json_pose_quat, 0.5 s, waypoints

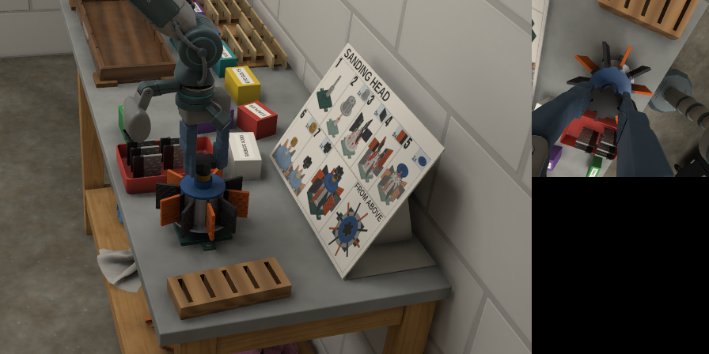R 631 -50 144, 0 -1 -100, -99 -13 0, 41. Camera 292 -1296 993, 30 78 -55, 95 -31 8
{"arm": {"position": [0.631, -0.050, 0.144], "rotation": [0.001, 0.753, -0.659, 0.004], "gripper": 0.041}}

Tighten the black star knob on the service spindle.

{"arm": {"position": [0.639, -0.031, 0.144], "rotation": [0.000, 0.315, -0.949, 0.000], "gripper": 0.031}}
